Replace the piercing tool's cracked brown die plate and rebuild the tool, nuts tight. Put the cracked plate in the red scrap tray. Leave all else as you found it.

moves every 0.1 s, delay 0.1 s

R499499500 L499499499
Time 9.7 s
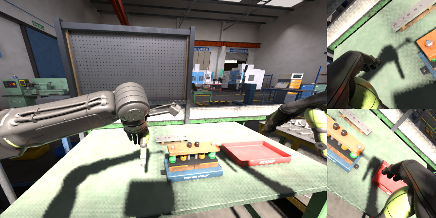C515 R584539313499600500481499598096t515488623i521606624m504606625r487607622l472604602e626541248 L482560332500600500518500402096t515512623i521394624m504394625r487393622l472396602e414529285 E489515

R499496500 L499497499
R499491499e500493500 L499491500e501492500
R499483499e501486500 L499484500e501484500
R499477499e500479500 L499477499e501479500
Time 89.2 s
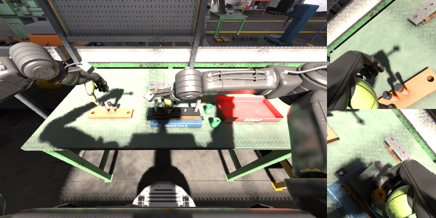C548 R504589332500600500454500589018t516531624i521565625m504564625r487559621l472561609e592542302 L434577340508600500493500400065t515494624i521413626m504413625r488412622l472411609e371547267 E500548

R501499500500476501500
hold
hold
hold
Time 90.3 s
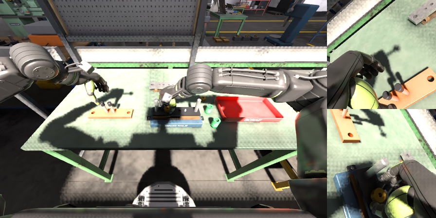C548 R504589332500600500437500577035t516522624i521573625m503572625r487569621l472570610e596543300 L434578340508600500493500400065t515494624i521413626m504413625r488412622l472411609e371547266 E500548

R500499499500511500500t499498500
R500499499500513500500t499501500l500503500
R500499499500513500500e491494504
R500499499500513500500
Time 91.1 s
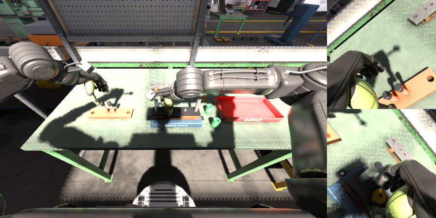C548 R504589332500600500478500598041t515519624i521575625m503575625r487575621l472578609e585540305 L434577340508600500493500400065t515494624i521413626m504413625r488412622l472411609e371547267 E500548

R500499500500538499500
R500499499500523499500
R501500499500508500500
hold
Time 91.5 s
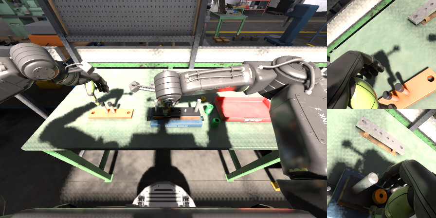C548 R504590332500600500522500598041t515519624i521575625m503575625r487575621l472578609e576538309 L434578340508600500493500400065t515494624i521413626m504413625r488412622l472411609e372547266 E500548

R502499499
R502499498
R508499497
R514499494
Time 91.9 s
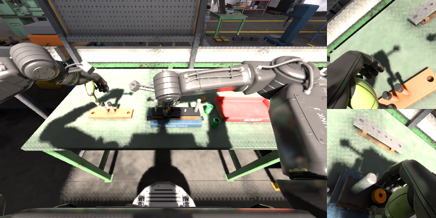C548 R504590332500600500522500598041t515519624i521575625m503575625r487575621l472578609e577539308 L434578340508600500493500400065t515494624i521413626m504413625r488412622l472411609e371547266 E500548

R510499489
R501499485
R491499490e488495502
R485499497
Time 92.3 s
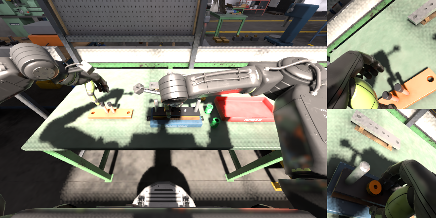C548 R506590328500600500522500598043t515519624i521579626m503575625r487575621l472578609e577538308 L434578340508600500493500400065t515494624i521413626m504413625r488412622l472411609e371547266 E500548

R481499500i500494500
R480499501i500492500
R481499501i500492499m502496499
R483499502i500497499m502492498
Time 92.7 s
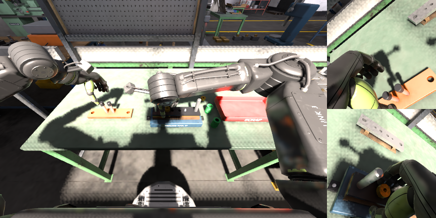C548 R499589329500600500522500597044t515519624i521574626m503581626r487577621l472578609e569537310 L434577340508600500493500400065t515494624i521413626m504413625r488412622l472411609e371547266 E500548

R491499508i500501500m501492499
R503499513r501494500
R525500506m500500501r501495500
R541500494i500501500m500502500r500499500
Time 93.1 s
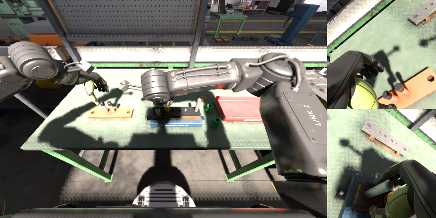C548 R498589333500600500522500598039t515519624i521574625m504573625r487575622l472578609e573538309 L434577340508600500493500400065t515494624i521413626m504413625r488412622l472411609e372547267 E500548

R529499485
R506498483r500501500e502496499
R489498489e487494503
R483499497
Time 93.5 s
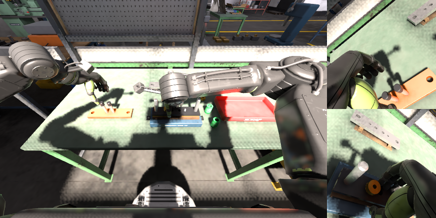C548 R506589328500600500522500598042t515519624i521578626m504575625r487575622l472578609e576537308 L434577340508600500493500400065t515494624i521413626m504413625r488412622l472411609e371547267 E500548

R481500501i501495500
R480499501i501492499
R480499501i500492499
R483499502i500498500m501492499
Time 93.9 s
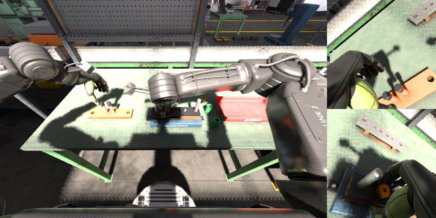C548 R499589329500600500522500597044t515519624i521574625m504581626r487577622l472578609e569537310 L434577340508600500493500400065t515494624i521413626m504413625r488412622l472411609e371547266 E500548

R491499508i500501500m500492499
R503500513m500496499r501494499
R525500506m500501500r501495499
R541499494r500499500e539499490
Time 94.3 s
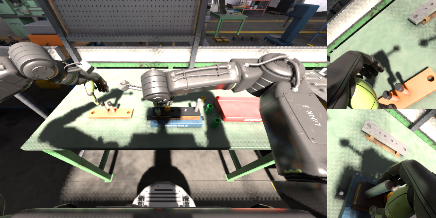C548 R498589333500600500522500598039t515519624i521574625m504572625r487575621l472578609e573538309 L434577340508600500493500400065t515494624i521413626m504413625r488412622l472411609e372547266 E500548

R529498485
R506498482
R489499489r500501500
R483499498i500499500
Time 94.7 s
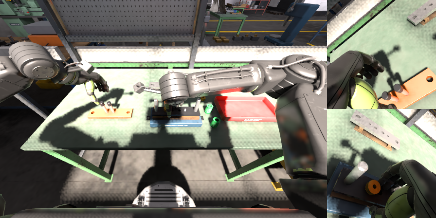C548 R507589327500600500522500598042t515519624i521578625m504575625r487575621l472578609e577537308 L434577340508600500493500400065t515494624i521413626m504413625r488412622l472411609e371547267 E500548

R480500501i501495500
R480500501i501492500
R480499500i500493500
R482499502i500498500m501493499
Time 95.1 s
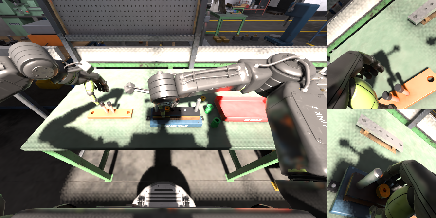C548 R499589329500600500522500597044t515519624i521574625m503581626r487577622l472578609e569537310 L434577340508600500493500400065t515494624i521413626m504413625r488412622l472411609e371547266 E500548

R490499508i500501500m501492499
R503499513r501494500
R526499506m499500500r501494500e525497494
R541500495m499502500r500499500
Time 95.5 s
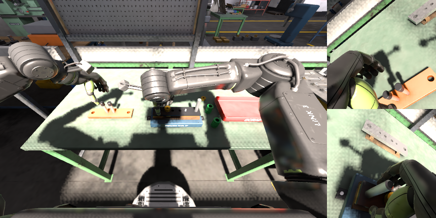C548 R498589333500600500522500598040t515519624i521574625m505573625r487575622l472578609e573537309 L434577340508600500493500400065t515494624i521413626m504413625r488412622l472411609e372547267 E500548

R529499485
R506498482
R489498489
R482499498
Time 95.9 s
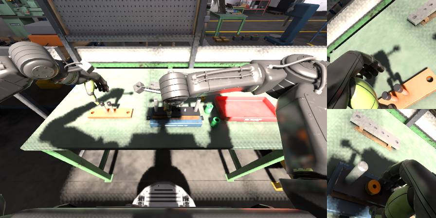C548 R507589327500600500522500598042t515519624i521578626m504575625r487575622l472578609e577537308 L434577340508600500493500400065t515494624i521413626m504413625r488412622l472411609e371547267 E500548

R480500501
R481500501i500492499
R481499501i500493499
R482499502i500498500m502493499
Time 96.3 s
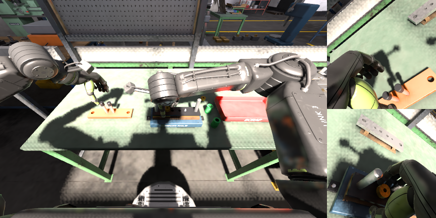C548 R499589329500600500522500597044t515519624i521574625m503581626r487576622l472578609e569537310 L434577340508600500493500400065t515494624i521413626m504413625r488412622l472411609e371547266 E500548

R490499508i500501500m502492499
R503499513r502494499
R525499506i500501500m499500500r501495499
R541500494m499502500r500499500e539498490
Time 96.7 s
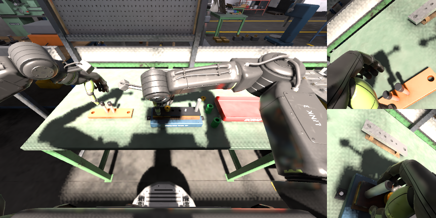C548 R499588333500600500522500598039t515519624i521574625m505573625r488575621l472578609e573538309 L434577340508600500493500400065t515494624i521413626m504413625r488412622l472411609e372547267 E500548

R529499485r500501500
R506498483
R489499489
R483499497
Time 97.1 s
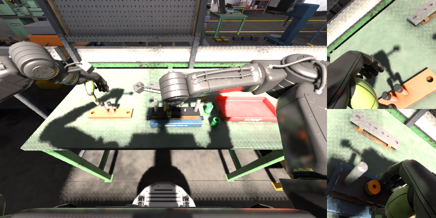C548 R507589328500600500522500598042t515519624i521577625m504575625r488575621l472578609e577537308 L434577340508600500493500400065t515494624i521413626m504413625r488412622l472411609e371547267 E500548

R480499501
R480500501i501492500
R480499500i500493500m501496500
R483499502i500498500m501493499
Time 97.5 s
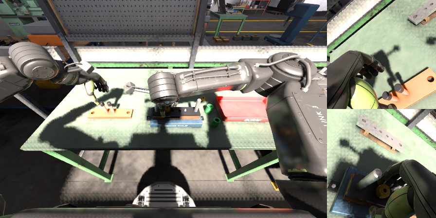C548 R499589329500600500522500597044t515519624i521574625m503581626r488577621l472578609e569537309 L434577340508600500493500400065t515494624i521413626m504413625r488412622l472411609e371547266 E500548

R491500508i500501500m501492499
R501500513r501494500
R516499507m500500501r500495500
R527499498m500502500r500499500
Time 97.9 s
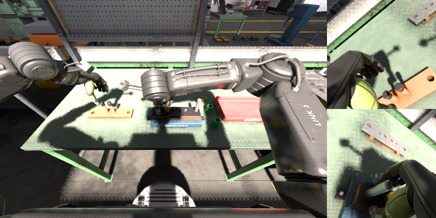C548 R498589333500600500522500598040t515519624i521574625m504573625r488575622l472578609e571538310 L434577340508600500493500400065t515494624i521413626m504413625r488412622l472411609e372547267 E500548

R520499496e518496495
R508499497r500501500e505496498
hold
hold
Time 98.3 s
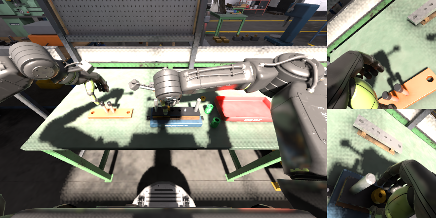C548 R504589332500600500522500598041t515519624i521574625m504575625r488575621l472578609e575537308 L434577340508600500493500400065t515494624i521413626m504413625r488412622l472411609e371547267 E500548

R500499500
hold
R505499498
R512500496
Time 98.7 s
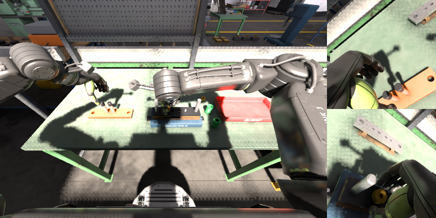C548 R504589332500600500522500598041t515519624i521574625m504575625r488575622l472578609e576537308 L434578340508600500493500400065t515494624i521413626m504413625r488412622l472411609e372547266 E500548

R513500492
R506499486
R496499487
R488499494
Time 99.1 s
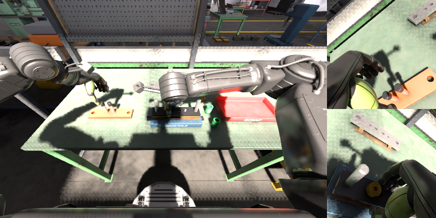C548 R507589328500600500522500598042t515519624i521576626m504575625r488575622l472578609e577537308 L434577340508600500493500400065t515494624i521413626m504413625r488412622l472411609e371547266 E500548

R483499499
R480499501i501493499
R480499501500499500500i500492499
R480500501m501494499
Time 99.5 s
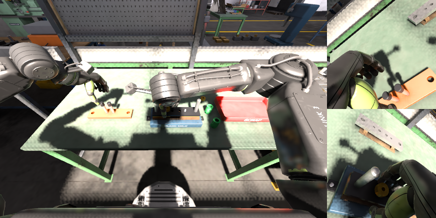C548 R500589329500600500523500597044t515519624i521575625m503581626r488575622l472578609e570537309 L434578340508600500493500400065t515494624i521413626m504413625r488412622l472411609e371547266 E500548

R486500505i500500501m501492499
R496499512m500494499
R514499510i500502500m500499500r501494499e515499497
R537499500m500501500r500498500e537497491
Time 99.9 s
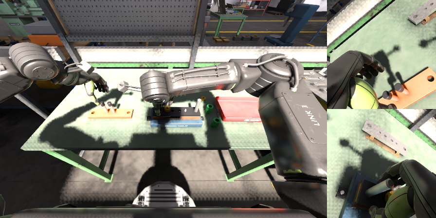C548 R497589333500600500522500598039t515519624i521574626m504573625r487576622l472578609e570537310 L434578340508600500493500400065t515494624i521413626m504413625r488412622l472411609e372547266 E500548

R538499489m500502501
R517499483r500501500
R496498485
R485499494
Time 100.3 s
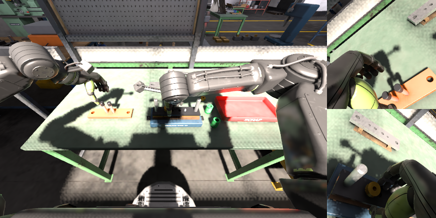C548 R507589328500600500522500598041t515519624i521576625m504575626r487575621l472578609e577537308 L434577340508600500493500400065t515494624i521413626m504413625r488412622l472411609e371547267 E500548

R481499500i501497500
R480499501i501493500
R481499501i501492500m500498499
R481499501i500496500m501494498
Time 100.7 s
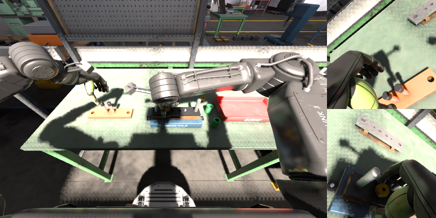C548 R500588329500600500522500597044t515519624i521575625m503581627r488575621l472578609e570536309 L434577340508600500493500400065t515494624i521413626m504413625r488412622l472411609e371547266 E500548

R487499505i499500500m501492498
R496500512i500502500m500494499r501495500
R514500510i500502500m500499500r501494500
R537499500m500501501r500498500e535500492
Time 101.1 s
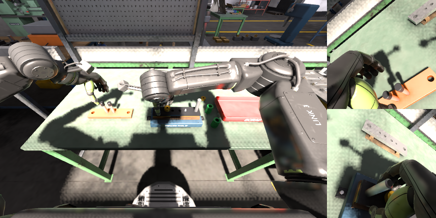C548 R497589333500600500522500598039t515519624i521574626m504573625r487576622l472578609e570537310 L434577340508600500493500400065t515494624i521413626m504413625r488412622l472411609e372547266 E500548

R538499489m500502501e535496490
R517499483r500501500e513498496
R496499485e493499502
R485498494
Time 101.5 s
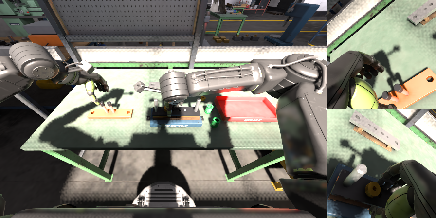C548 R507589328500600500522500598041t515519624i521576626m504575626r488575622l472578609e577537308 L434577340508600500493500400065t515494624i521413626m504413625r488412622l472411609e371547267 E500548

R482499500
R480499501i501493499
R480499501i500492499
R481500501
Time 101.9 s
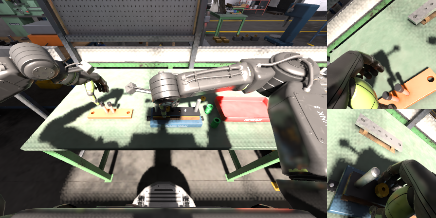C548 R500589329500600500522500597044t515519624i521575625m503581627r488575622l472578609e570536309 L434578340508600500493500400065t515494624i521413626m504413625r488412622l472411609e371547266 E500548

R487500505i500500501m501492498
R496499512i500502500m501494498r501495499
R514499510i500502500m500499499r501494499
R536499500m500501500r500498500
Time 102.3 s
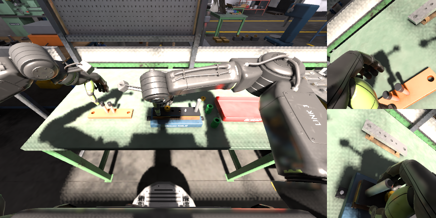C548 R497589333500600500522500598039t515519624i521574625m505573625r488576621l472578609e570537310 L434578340508600500493500400065t515494624i521413626m504413625r488412622l472411609e372547266 E500548

R538499489e535497490
R517499483m500501501r500501500
R496499485
R485498494
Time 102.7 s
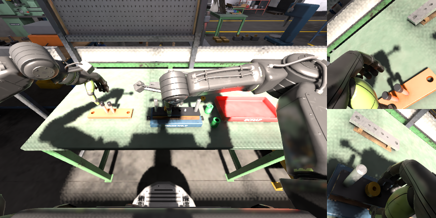C548 R507589328500600500522500598041t515519624i521576625m504575625r488575621l472578609e577536308 L434577340508600500493500400065t515494624i521413626m504413625r488412622l472411609e371547267 E500548

R482499500
R480499501i501493500
R480499501i501492500
R481500501m501494499
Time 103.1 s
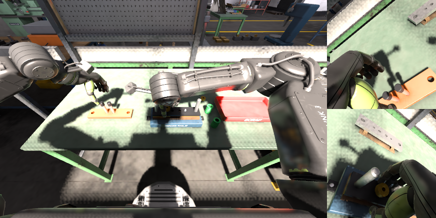C548 R500588329500600500522500597044t515519624i521575625m503581626r488575621l472578609e570536309 L434577340508600500493500400065t515494624i521413626m504413625r488412622l472411609e371547266 E500548

R487500505i500499500m501492498
R496499512i500502500r501495500
R514499510m500499500r501494500
R536499500m499501501r500498500
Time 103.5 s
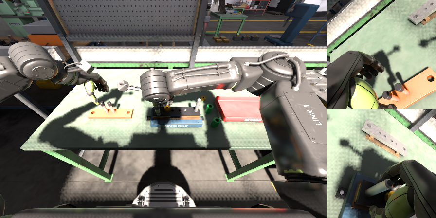C548 R497588333500600500522500598039t515519624i521574626m505573625r488576622l472578609e570537310 L434577340508600500493500400065t515494624i521413626m504413625r488412622l472411609e372547266 E500548

R538499489e535497490
R517499483m500501500r500501500e513495495
R496499485e493498502
R485499494
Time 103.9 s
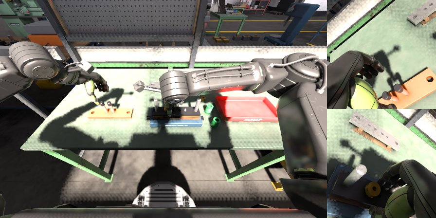C548 R507588328500600500522500598041t515519624i521576626m504574625r488575622l472578609e577536308 L434577340508600500493500400065t515494624i521413626m504413625r488412622l472411609e371547267 E500548

R481499500
R480499501i500493499
R481499501i500492499
R482499501i500496500m500494499
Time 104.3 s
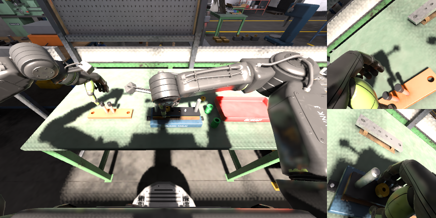C548 R500588328500600500522500598044t515519624i521575625m504581626r488575622l472578609e570536309 L434578340508600500493500400065t515494624i521413626m504413625r488412622l472411609e371547266 E500548

R488499504i500500501m500493499
R497500511i500502500m500495499
R514500511m500499500r500494499
R536499501m500501500r500498500e535499492
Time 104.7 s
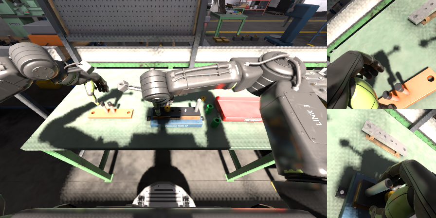C548 R497588332500600500522500598040t515519624i521574625m504573625r488576622l472578609e570537310 L434577340508600500493500400065t515494624i521413626m504413625r488412622l472411609e372547266 E500548

R537499489
R518498482r500501500
R496498485
R485499494
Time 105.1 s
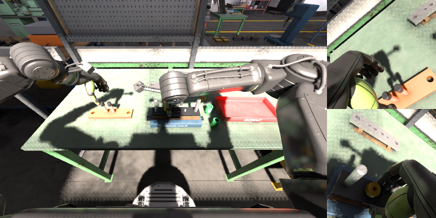C548 R507588328500600500522500598041t515519624i521575625m504574625r487575622l472578609e577537308 L434577340508600500493500400065t515494624i521413626m504413625r488412622l472411609e371547267 E500548

R482500500i500497500
R482500501i500493500
R482499501i500493500
R482499501m501494499
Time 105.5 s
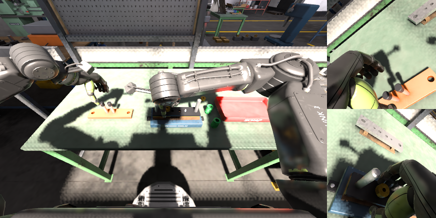C548 R500588329500600500522499598044t515519624i521575625m504580626r487575621l472578609e570537309 L434578340508600500493500400065t515494624i521413626m504413625r488412622l472411609e371547266 E500548

R487499505i500499500m501493499
R496500512i500501500m500495499r501495500
R503500513m500499500r501495500
Rm500501500r500498500
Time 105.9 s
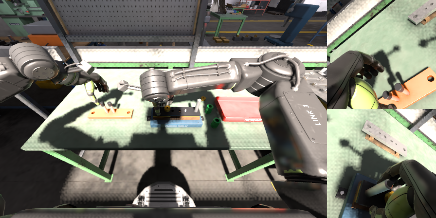C548 R497588333500600500522500598039t515519624i521574625m504573625r488576622l472578609e568537310 L434578340508600500493500400065t515494624i521413626m504413625r488412622l472411609e372547266 E500548

Ri500501500
Rr500501500
Rr500501500
R513499497e511496497
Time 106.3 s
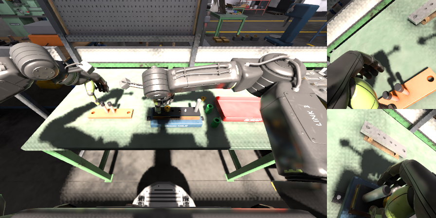C548 R497588334500600500522500598041t515519624i521575625m504574625r488575622l472578609e568537310 L434578340508600500493500400065t515494624i521413626m504413625r488412622l472411609e372547267 E500548

R534499493
R537498487
R517498482
R496499485
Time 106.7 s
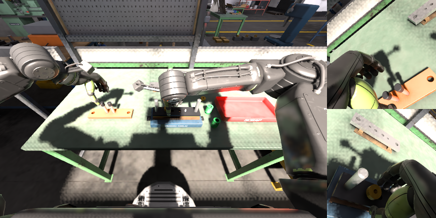C548 R507588329500600500522500598041t515519624i521575625m504574625r488575622l472578609e578537307 L434577340508600500493500400065t515494624i521413626m504413625r488412622l472411609e371547267 E500548

R485499494
R482499500
R482500501i500493499
R482500500i500493499
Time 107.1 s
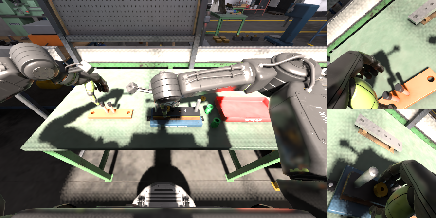C548 R501588328500600500522499598044t515519624i521576625m504580626r488575622l472578609e572537309 L434578340508600500493500400065t515494624i521413626m504413625r488412622l472411609e371547266 E500548

R482499500
R487499505i500500501m500493499
R496500512m499495499r501495499e497499500
R515500511i500501500m500499500r501494499e515499497
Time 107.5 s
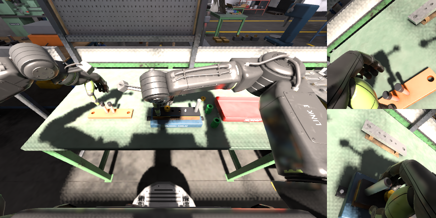C548 R496588332500600500522500598040t515519624i521574626m504574625r488576622l472578609e568536310 L434577340508600500493500400065t515494624i521413626m504413625r488412622l472411609e372547266 E500548

R537499501r500498500e536500492
R538499489m500502501
R517499482r500501500
R496498485r500501500
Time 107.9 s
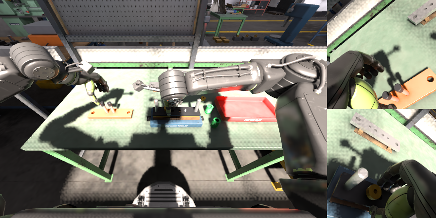C548 R507588329500600500522500598041t515519624i521574625m504575625r488575622l472578609e578536307 L434577340508600500493500400065t515494624i521413626m504413625r488412622l472411609e371547267 E500548

R485499494
R482500500
R481500501i500493500
R482499501i500493500
